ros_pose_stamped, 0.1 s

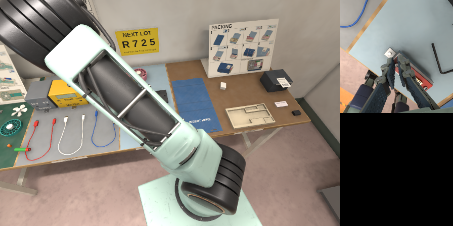R 400 120 53, 1 1 -100, 72 -69 0, 9. Base. Camera -13 110 755, 52 -19 -83, -35 -94 0
pose: {position: {x: 0.3999, y: 0.1196, z: 0.0526}, orientation: {x: -0.919, y: -0.394, z: -0.005, w: 0.004}}
gripper: {position: 0.0087}
base: {forward: 0.0000, left: 0.0000, turn_left: 0.000}

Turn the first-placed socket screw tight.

pose: {position: {x: 0.4001, y: 0.1174, z: 0.0526}, orientation: {x: -0.965, y: -0.263, z: -0.005, w: 0.003}}
gripper: {position: 0.0000}
base: {forward: -0.0001, left: 0.0000, turn_left: 0.000}
